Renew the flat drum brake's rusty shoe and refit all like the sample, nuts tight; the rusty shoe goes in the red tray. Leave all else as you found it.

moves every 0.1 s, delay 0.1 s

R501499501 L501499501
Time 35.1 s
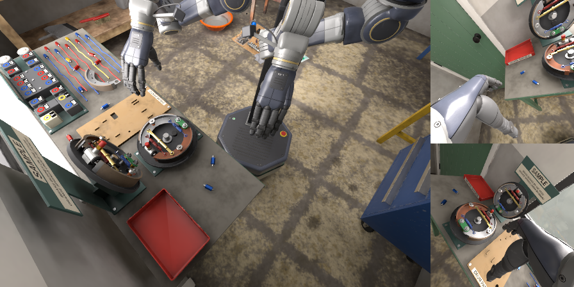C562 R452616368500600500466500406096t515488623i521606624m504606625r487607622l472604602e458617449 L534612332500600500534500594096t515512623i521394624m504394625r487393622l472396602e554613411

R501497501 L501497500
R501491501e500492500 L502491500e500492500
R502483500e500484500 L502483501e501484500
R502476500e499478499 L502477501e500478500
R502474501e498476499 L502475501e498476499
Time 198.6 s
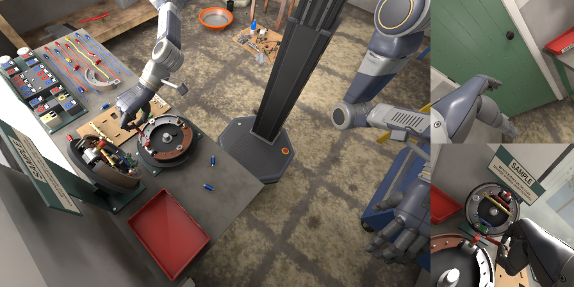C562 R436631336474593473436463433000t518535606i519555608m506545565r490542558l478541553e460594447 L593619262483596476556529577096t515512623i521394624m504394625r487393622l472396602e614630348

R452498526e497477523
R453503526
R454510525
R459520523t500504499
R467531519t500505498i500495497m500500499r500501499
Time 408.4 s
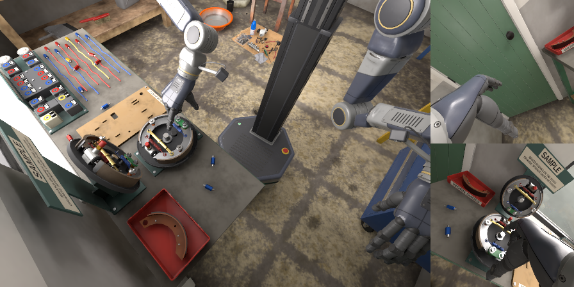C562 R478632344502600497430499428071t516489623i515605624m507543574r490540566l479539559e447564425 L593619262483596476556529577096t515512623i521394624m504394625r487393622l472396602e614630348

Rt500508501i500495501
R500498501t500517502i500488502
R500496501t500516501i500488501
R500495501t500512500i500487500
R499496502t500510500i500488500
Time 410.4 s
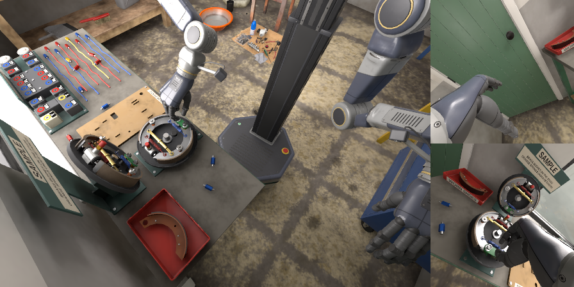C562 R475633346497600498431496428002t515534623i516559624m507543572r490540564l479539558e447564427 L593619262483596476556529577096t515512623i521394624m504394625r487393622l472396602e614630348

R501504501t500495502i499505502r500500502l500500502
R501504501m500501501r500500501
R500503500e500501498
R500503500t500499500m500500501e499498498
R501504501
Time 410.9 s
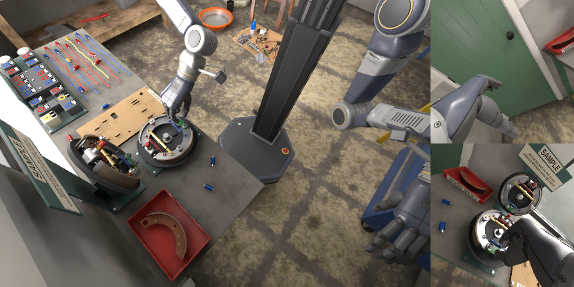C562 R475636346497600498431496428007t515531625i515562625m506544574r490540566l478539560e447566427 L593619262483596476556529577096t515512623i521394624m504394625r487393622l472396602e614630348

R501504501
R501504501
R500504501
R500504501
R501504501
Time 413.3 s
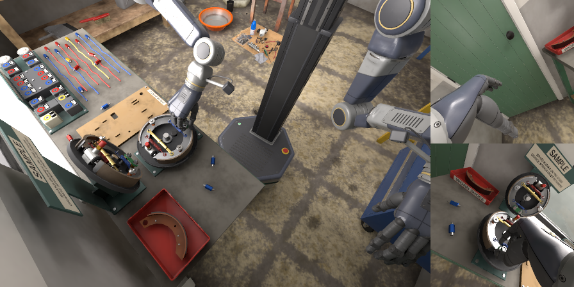C562 R481640343497600497431496428006t517532624i515562626m506543574r490540566l478539560e448571419 L593619261483596476556529578096t515512623i521394624m504394625r487393622l472396602e614630348

R492500514t498498500
R486500508
R486500501i500495499
R490499493i500497499
R495500488i500499500e500497488
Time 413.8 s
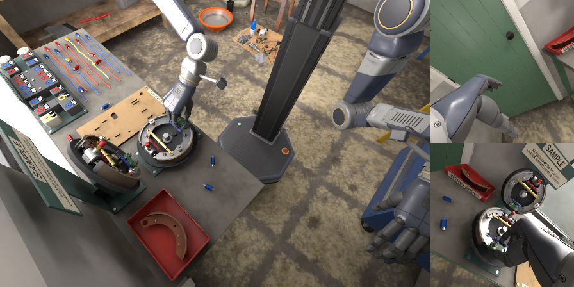C562 R475641346497600497431496428007t515531624i515563626m506543574r490540566l478539560e448569426 L593619262483596476556530577096t515512623i521394624m504394625r487393622l472396602e614630348

R503500486
R510499488i500501500
R515499493t505505500
R516499499t508508500
R511500507t506508499
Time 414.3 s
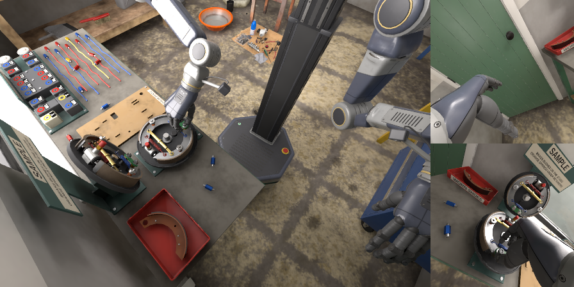C562 R479641341497600497431496428010t514528625i516563625m506543574r490540566l478539560e448570420 L593619262483596476556529577096t515512623i521394624m504394625r487393622l472396602e614630348

R506500514t501502499
R498499516e499496513
R492499514t498498500e498491515
R486500508
R486500501i499495499
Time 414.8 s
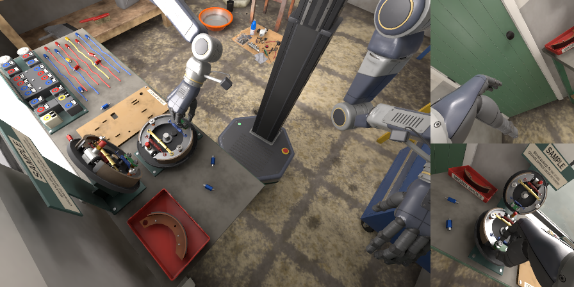C562 R478640346497600497431496428009t516531624i515567626m506543574r490540566l478539560e448569423 L593619261483596476556529578096t515512623i521394624m504394625r487393622l472396602e614630348

R490500493
R495500488i500499500
R503500486
R510499488
R515499493t505505500
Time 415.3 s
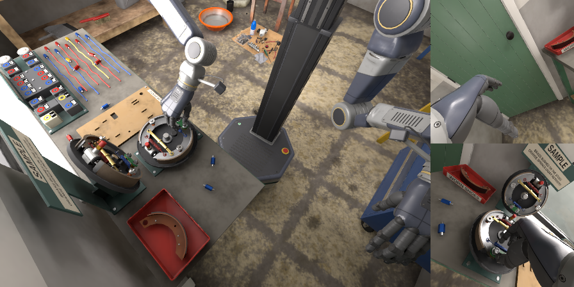C562 R475641342497600498430496428013t509526625i515563625m506543574r490540566l478539560e448569423 L593619262483596476556530577096t515512623i521394624m504394625r487393622l472396602e614630348

R516499499t508508500e501503489
R511500507t506508499
R506500514t502502500
R498499516t499499500
R491499513
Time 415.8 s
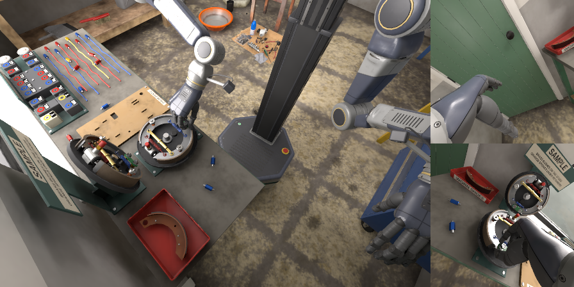C562 R481641344497600497431496428006t517532624i516564626m506543574r490540566l478539560e448570420 L593619261483596476556529577096t515512623i521394624m504394625r487393622l472396602e614630348

R486500508
R486500502i499495499
R490500493i500497499e499494497
R495500487i500499500
R503499486
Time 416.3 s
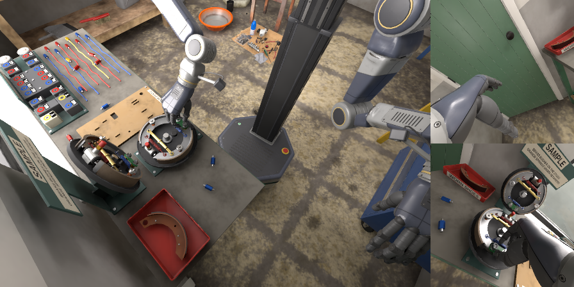C562 R475641345497600497431496428007t515531625i515562625m506543574r490540566l478539560e447568425 L593619262483596476556530577096t515512623i521394624m504394625r487393622l472396602e614630348

R510499488i500501500
R515499493t505505499
R516499499t508508499
R511500508t506508498
R506500514t501502499e499499507
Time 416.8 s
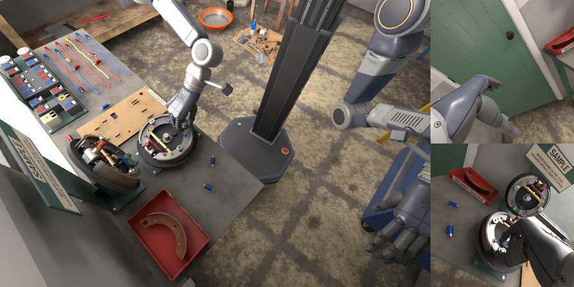C562 R480641341497600497431496428007t516531624i516563625m506543574r490540566l478539560e448570419 L593619261483596476556529578096t515512623i521394624m504394625r487393622l472396602e614630348

R498500515t499499500e498495512
R491499513e499494515
R486500508e499494514
R486500502i499495499e499492508
R490500493e499495498
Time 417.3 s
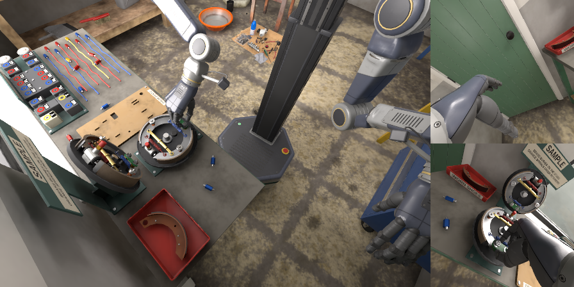C562 R477641346497600497431496428008t516531624i516564625m506543574r490540566l478539560e447568425 L593619261483596476556529577096t515512623i521394624m504394625r487393622l472396602e614630348

R496500487i500499500e500501490
R504499486
R510499488
R514499493t505505500
R515499499t507508499
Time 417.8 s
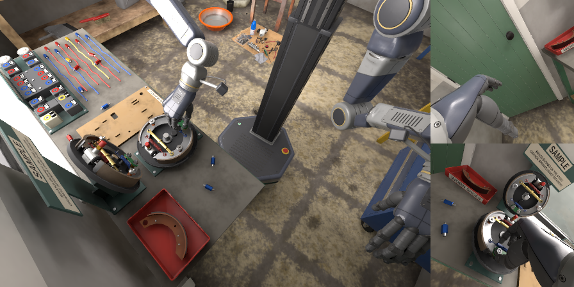C562 R477641341498600497431496428013t511525625i516563625m506543574r490540566l478539560e448569421 L593619262483596476556530577096t515512623i521394624m504394625r487393622l472396602e614630348

R511500508t505508499
R506500514t501502500
R498499516t499499500e499495512
R492499513e498491514
R486500508
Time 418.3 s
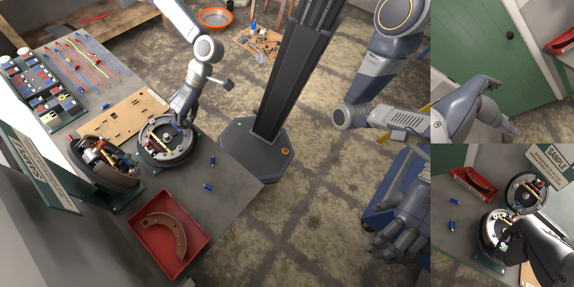C562 R480641345497600496431496428009t516532624i516567626m506543574r490540566l478539560e448570421 L593619261483596476556529578096t515512623i521394624m504394625r487393622l472396602e614630348

R486500502
R489500494i500496499
R495500487i500499500
R504500486
R510499488
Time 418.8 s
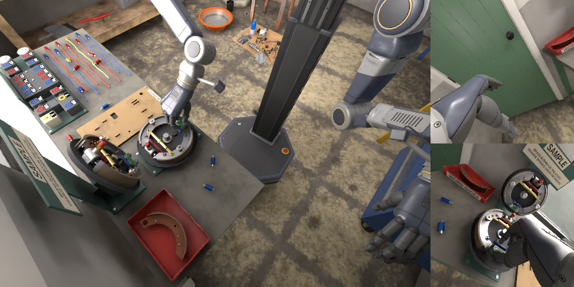C562 R475641343497600497431496428010t512528624i516562625m506543574r490540566l478539560e447568424 L593619262483596476556530577096t515512623i521394624m504394625r487393622l472396602e614630348

R515499493t505504500e502505484
R515499499t508508500e502503488
R511500507t506508499e501503498
R507500514t501502500e500502507
R498500516t499499500e499497513
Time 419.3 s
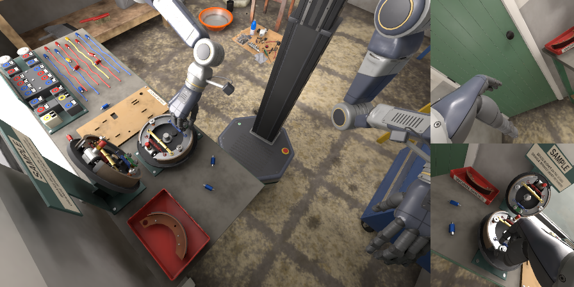C562 R481641343497600497431496428006t517532624i516563626m506543574r490540566l478539560e448570418 L593619261483596476556529578096t515512623i521394624m504394625r487393622l472396602e614630348

R491499513t498498500
R486500508i499498499
R486500503i499495499
R491500500
R497499500i500499500
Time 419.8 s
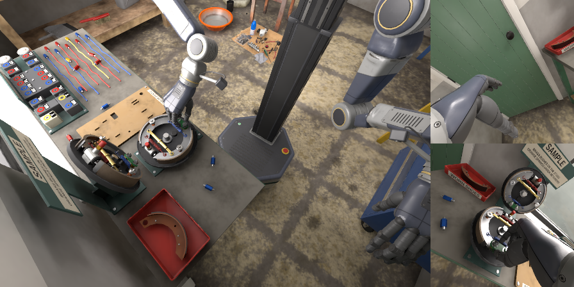C562 R475641347497600497431496428007t515531624i515563625m506543574r490540566l478539560e447567425 L593619262483596476556530577096t515512623i521394624m504394625r487393622l472396602e614630348

R500499500
Ri500501500
R500500499
R499500494
R499500489
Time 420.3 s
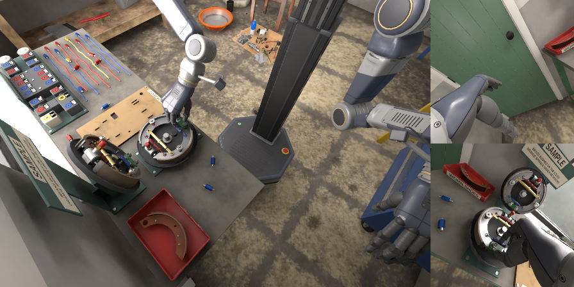C562 R475641346497600497430496428007t515531624i515563625m506543574r490540566l478539560e447567426 L593619262483596476556529577096t515512623i521394624m504394625r487393622l472396602e614630348

R504500487
R510499488e501503482
R515499493t505505500e501503484
R515499499t508508500
R511500508t506508499
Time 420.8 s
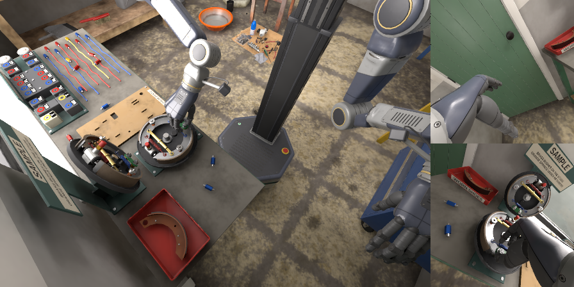C562 R479641341497600497431496428010t514528625i515563626m506543574r490540566l478539560e448569419 L593619262483596476556529577096t515512623i521394624m504394625r487393622l472396602e614630348

R506500514t501502500
R498500516t499499500
R491500513
R486500508i500497499
R486500501i500495499e499491506
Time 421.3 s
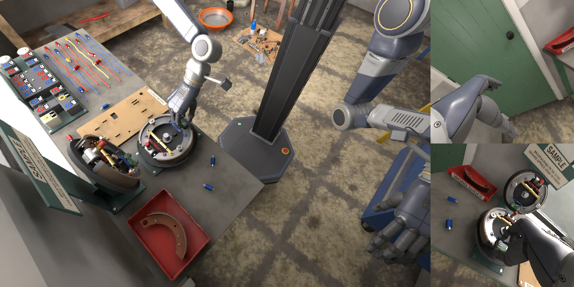C562 R478641346497600497431496428009t516531625i515566626m506543574r490540566l478539560e448569423 L593619261483596476556529578096t515512623i521394624m504394625r487393622l472396602e614630348

R490499493
R496499488
R503500486
R509500488
R515500493
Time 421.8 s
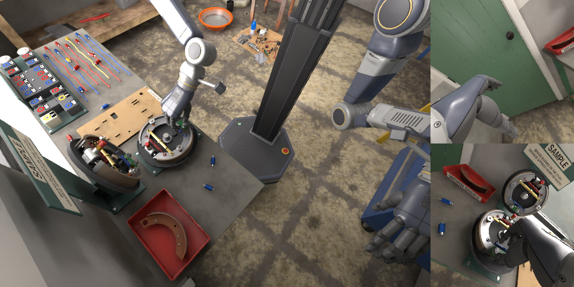C562 R475641342497600498431496428012t509526625i516562625m506543574r490540566l478539560e447567422 L593619262483596476556530577096t515512623i521394624m504394625r487393622l472396602e614630348

R516500499t508508499i500501500
R511499507t506508498e501501497
R506499514t501502499
R498499516t499499500
R492500514
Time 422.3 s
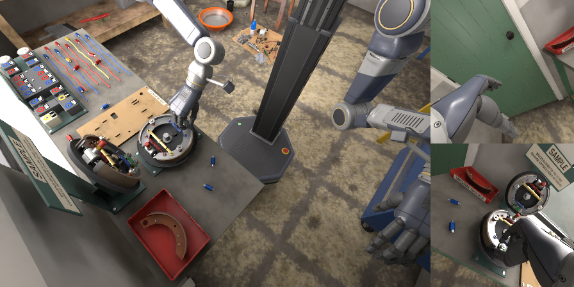C562 R481641344497600497431496428006t517533624i516564626m506543574r490540566l478539560e448569419 L593619261483596476556529577096t515512623i521394624m504394625r487393622l472396602e614630348

R486500508i499497500
R486500501i499494499
R489500493
R495499487i500499499e500498489
R504499486e500499483
